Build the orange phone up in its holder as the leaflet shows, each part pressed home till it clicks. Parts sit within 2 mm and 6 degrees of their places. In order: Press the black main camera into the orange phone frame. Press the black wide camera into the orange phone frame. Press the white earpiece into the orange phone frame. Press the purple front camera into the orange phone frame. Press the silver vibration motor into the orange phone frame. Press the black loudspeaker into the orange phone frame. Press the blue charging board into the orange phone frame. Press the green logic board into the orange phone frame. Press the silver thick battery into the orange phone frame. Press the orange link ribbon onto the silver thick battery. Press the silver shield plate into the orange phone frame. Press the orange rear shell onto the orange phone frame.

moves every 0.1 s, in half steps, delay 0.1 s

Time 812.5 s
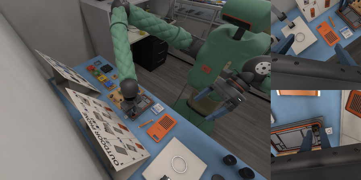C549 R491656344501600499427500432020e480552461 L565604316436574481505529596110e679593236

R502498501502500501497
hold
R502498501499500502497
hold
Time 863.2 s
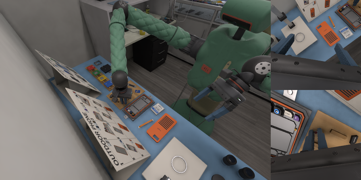C549 R477662367500600499401500513011e478561484 L565604316436574481505529596110e679593236

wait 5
R502494501
R503490503
R503484503500496500500
R503478503500492500500
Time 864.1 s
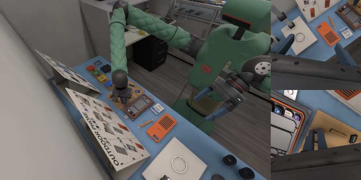C549 R477661367500600500401500513010e478560484 L565604316436574481505529596110e679593236

R506472502500486500500
R513470503500480500500
R522470505500474500500e499504502
R529474506500472500500e499506502
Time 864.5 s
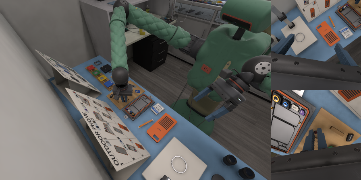C549 R479656367500600500400500501010e479559486 L565604316436574481505529596110e679593236

R536480509500472500500e499504502
R544482510500470500500
R547484512500470500500
R547486512500472500500
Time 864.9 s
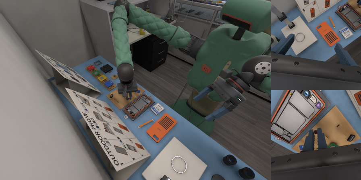C549 R486652369500600499402500480010e479559489 L565604316436574481505529596110e679593236

R548490514500472500500
R548494511500472500500
R548498511501470498500
R545500508501470498500e492510494
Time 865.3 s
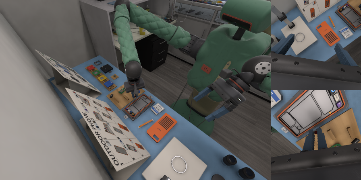C549 R496651371500600499408499461010e480558490 L565604316436574481505529596110e679593236

R544506510500470500500
R538510510500472500500
R535512511498472499500
R528514507498474499500
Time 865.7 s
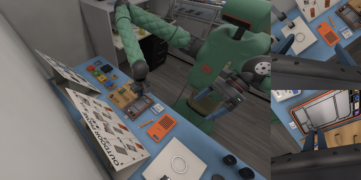C549 R504653373500600500419500442010e480559490 L565604316436574481505529596110e679593236

R519516505500480500500
R509516502500488500500
R504512501500494500500
R502506501
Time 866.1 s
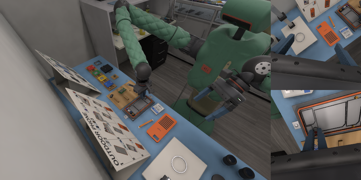C549 R507657373501600499427500432010e479561490 L565604316436574481505529596110e679593236

R502502501
hold
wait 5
R503498503
R504500501
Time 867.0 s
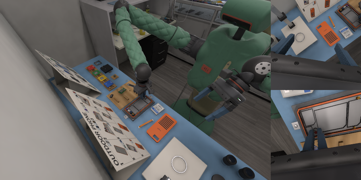C549 R507658373500600499427500432010e479561489 L565604316436574481505529596110e679593236

R504502501
hold
R503500500
hold
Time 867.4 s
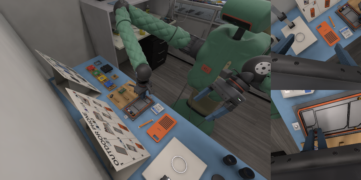C549 R507658373500600499427500432010e478561489 L565604316436574481505529596110e679593236

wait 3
R502498501
R502500501
hold
hold
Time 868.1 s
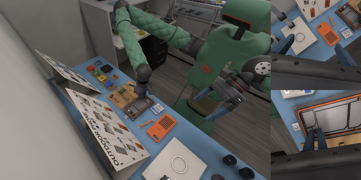C549 R507659373500600499427500432010e478561488 L565604316436574481505529596110e679593236

hold
R500498500
R500500500
hold
R502502501
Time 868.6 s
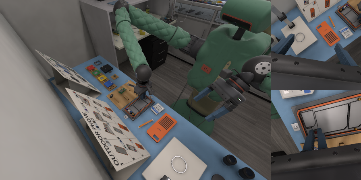C549 R507659373500600499427500432010e478561488 L565604316436574481505529596110e679593236

hold
R502500504
hold
R502500501
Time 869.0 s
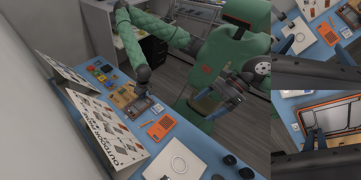C549 R507659373500600499427500432010e478561488 L565604316436574481505529596110e679593236

hold
R502500501
hold
R502500501500500500506
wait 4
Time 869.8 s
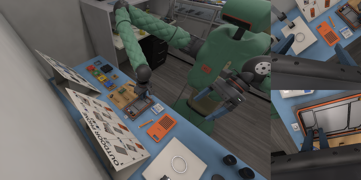C549 R507659373500600499427500432016e478561488 L565604316436574481505529596110e679593236

R502498501
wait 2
R502494501
R502492501
R502488501e497506495
R502488501e495508496
R500492503
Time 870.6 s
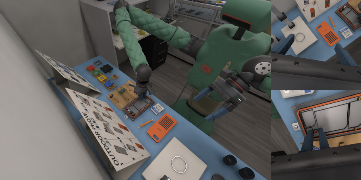C549 R507658373500600500427500432016e478561489 L565604316436574481505529596110e679593236

R500496503500500500497
hold
R500496500
R500496500500500500497
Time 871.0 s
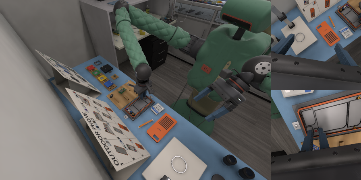C549 R507657374501600500427500432013e478562489 L565604316436574481505529596110e679593236

R500498500
R502498501500500500497
hold
R502498501500500500497
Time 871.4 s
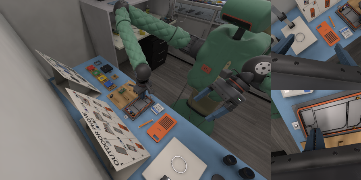C549 R507657373501600500427500432004e478562489 L565604316436574481505529596110e679593236

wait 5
R502498501
hold
R502500501
hold
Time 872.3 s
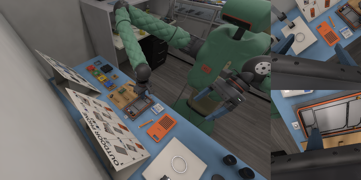C549 R507658373501600500427500432000e478562489 L565604316436574481505529596110e679593236

R502500501
hold
R503500500
hold
R502500501
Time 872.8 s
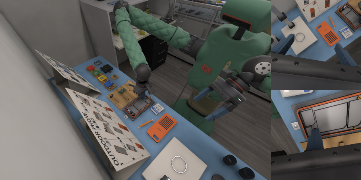C549 R507658373501600500427500432000e478562489 L565604316436574481505529596110e679593236

R500500503
R502502504
hold
R502500501
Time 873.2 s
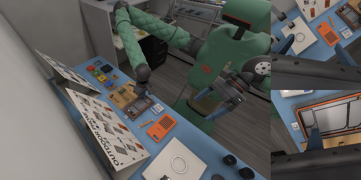C549 R507659374501600500427500432000e478562489 L565604316436574481505529596110e679593236

R502500501
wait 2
R502498501
R500494500
R500488500
R499482502
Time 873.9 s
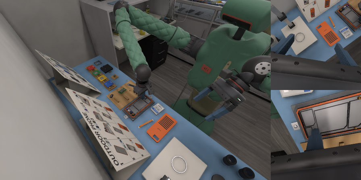C549 R507658373501600500427501432000e478562489 L565604316436574481505529596110e679593236

R493478502
R485476503500504500500
R475478503500510500500
R467482506500514500500
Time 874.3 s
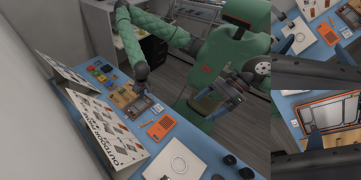C549 R504654374501600500426500433000e479561491 L565604316436574481505529596110e679593236

R462488508500518500500
R460490508499522502507
R457490509499526502500e498510509
R457490509500526500509e496512507
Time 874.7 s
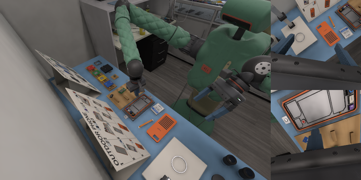C549 R496652375501600499417500444000e480561494 L565604316436574481505529596110e679593236

R455494507500526500500e497510503
R452496508502526501500e497506500
R450496508502526501500
R451496509500524500505
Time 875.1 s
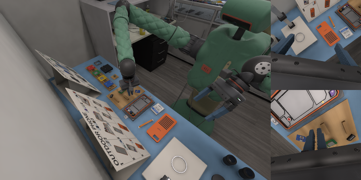C549 R486651377501600500408500461008e480563498 L565604316436574481505529596110e679593236

R451498512499524502500
R451500512499526502504
R449500512500526500500
R451504512500526500503
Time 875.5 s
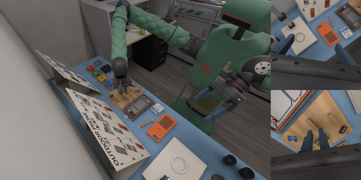C549 R476652379500600499402500479017e480564500 L565604316436574481505529596110e679593236

R450504511502526501500
R454504509502524501500e494510492
R455504507500526500500e492514491
R460508508500526500500
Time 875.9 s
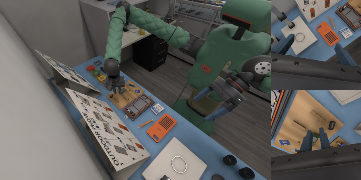C549 R465653381501600500400501497020e480565502 L565604316436574481505529596110e679593236

R464506507499526502500
R467508506499526502500
R471510504500524500500
R476512504502522501500
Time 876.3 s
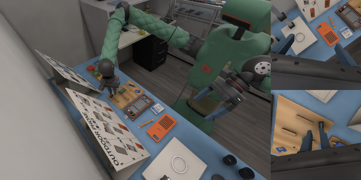C549 R457656382500600499401501516020e480566502 L565604316436574481505529596110e679593236

R486514501502518501500
R494514501500514500500
R499508502
R502504501499502502500
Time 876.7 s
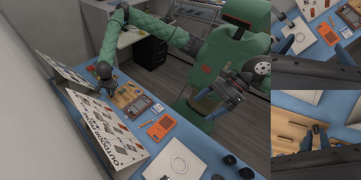C549 R454659382501600500404501528020e479567501 L564604316436574481505529596110e679593236

hold
hold
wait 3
R501498498
R501500498
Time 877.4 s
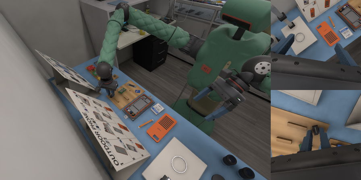C549 R454660383500600499404500528020e479567501 L564604316436574481505529596110e679593236

R501502498
R502502501
R502502501501502498500
hold
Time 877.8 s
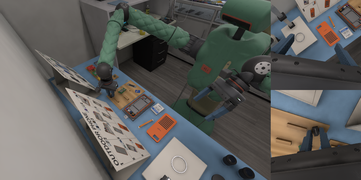C549 R454661382500600499404500528020e479567500 L564604316436574481505529596110e679593236

hold
R503498500
hold
hold
R502496501
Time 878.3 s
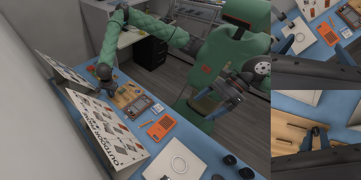C549 R454661382501600500404501528020e479567500 L564604316436574481505529596110e679593236

R502496501500500500497
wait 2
R503496500502500501497
hold
R503496500499500502497
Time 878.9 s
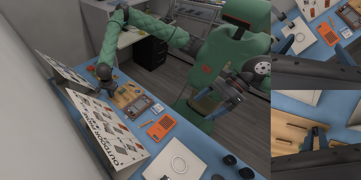C549 R454661382501600500404501528015e479567500 L564604316436574481505529596110e679593236

hold
hold
hold
hold
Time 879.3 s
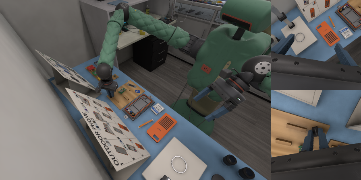C549 R454661382500600499404500528014e479567500 L564604316436574481505529596110e679593236

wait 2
R502494501
R500492500
R503488500
R503484500500498500500
R507478501500496500500
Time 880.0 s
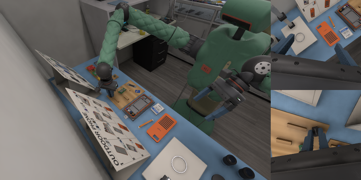C549 R454660382500600499404500528014e479567500 L564604316436574481505529596110e679593236

R511476499500494500500
R520476498500490500500
R525478497500484500500e496502492
R533478498500480500500e497504495
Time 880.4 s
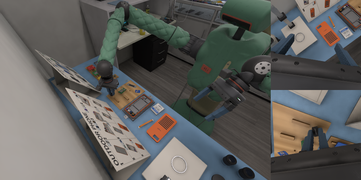C549 R457656382500600499403500523014e480566501 L565604316436574481505529596110e679593236

R537482499500478500500
R541484497500478500500
R544486497500478500500
R545488495500478500500
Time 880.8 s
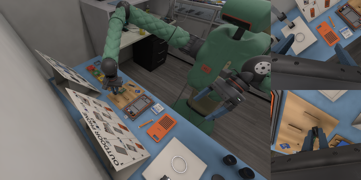C549 R464653381500600499400500507014e480565502 L564604316436574481505529596110e679593236

R545490495500478500500
R546492494500478500500
R551492495500476500500
R551492495500478500500
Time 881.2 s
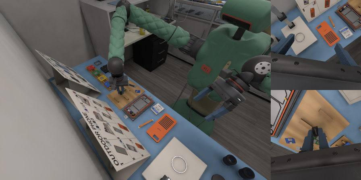C549 R473651380500600499400500491014e481564502 L565604316436574481505529596110e679593236

R552492496500478500500
R555494496501476498500e494500482
R553496495501478498500e493502484
R553498495500478500500
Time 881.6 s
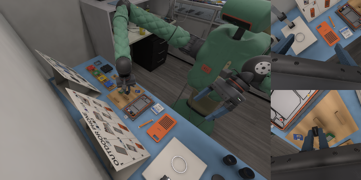C549 R484651379500600500403500474014e481563501 L565604316436574481505529596110e679593236

R553498495500478500500
R552498496500478500500
R549498496498476499500
R547500497498476499500
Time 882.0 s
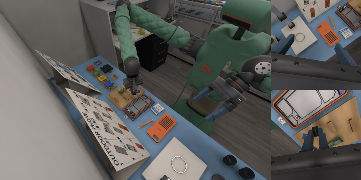C549 R494651378500600500409500459014e481561499 L565604316436574481505529596110e679593236

R545502498500476500500
R541502497500478500500
R539504496500478500500
R537506496500480500500
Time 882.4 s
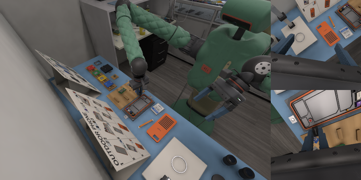C549 R503652377500600500417500444014e481560496 L565604316436574481505529596110e679593236

R533506498500480500500e491508480
R530508498498484499500
R523510498498488499500
R514512499500492500500
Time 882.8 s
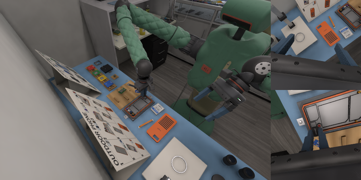C549 R509654376501600499425500434014e480561493 L565604316436574481505529596110e679593236

R509512502
R503508503
R502504501
R502502501
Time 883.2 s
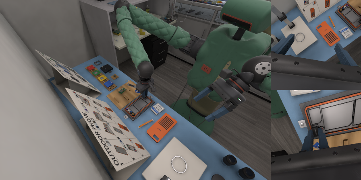C549 R510656376501600500427500432014e479561492 L565604316436574481505529596110e679593236

R502500501
hold
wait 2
R502498501500498500500
R502500501
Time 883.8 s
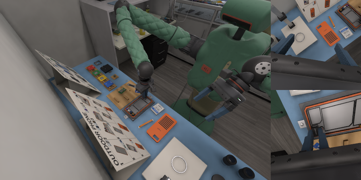C549 R510657376501600500427500432014e479561491 L565604316436574481505529596110e679593236

R502502501
R502502501
hold
R503500500
